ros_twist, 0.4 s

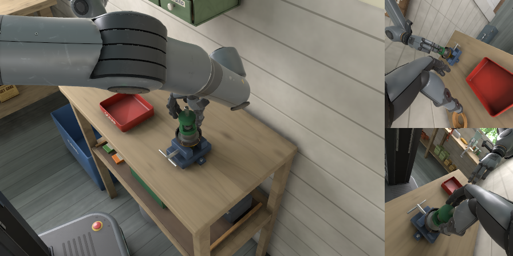R 518 -105 152, 0 -1 -100, -52 85 -1, 52, tips 17 11 124, 27 80 125, 6 80 124, -13 41 59. L 445 152 168, 33 7 -94, -20 98 0, 88, tips 17 5 124, 28 -99 125, 6 -99 125, -13 -40 67. Base. Camera 283 -704 788, 26 63 -73, 91 -42 -4

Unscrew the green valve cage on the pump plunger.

right_twist: {linear: {x: -0.001, y: 0.003, z: 0.002}, angular: {x: 0.02, y: 0.01, z: -2.10}}
right_gripper: {position: 0.052}
right_thumb: {thumb_x: 0.000, thumb_y: 0.004, thumb_z: 0.000}
right_index: {index_x: 0.000, index_y: 0.000, index_z: 0.000}
right_middle: {middle_x: 0.000, middle_y: 0.000, middle_z: 0.000}
right_ring: {ring_x: 0.001, ring_y: 0.000, ring_z: 0.011}
left_twist: {linear: {x: 0.000, y: 0.000, z: 0.000}, angular: {x: 0.00, y: 0.00, z: 0.00}}
left_gripper: {position: 0.088}
left_thumb: {thumb_x: 0.000, thumb_y: 0.000, thumb_z: 0.000}
left_index: {index_x: 0.000, index_y: 0.000, index_z: 0.000}
left_middle: {middle_x: 0.000, middle_y: 0.000, middle_z: 0.000}
left_ring: {ring_x: 0.000, ring_y: 0.000, ring_z: 0.000}
cmd_vel: {linear: {x: 0.000, y: 0.000}, angular: {z: 0.000}}
